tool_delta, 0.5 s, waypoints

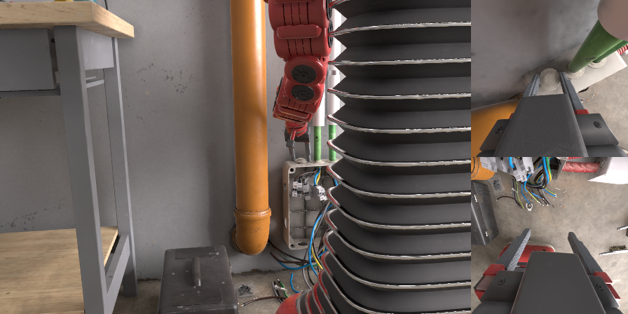R 382 295 1383, 0 100 0, 99 0 10, 80. L 218 349 1565, 17 82 55, 95 0 -30, 42. Camera 789, -1 21 98, 100 3 0

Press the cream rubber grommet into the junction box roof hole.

R500500500500500500500 L497499502500500500489
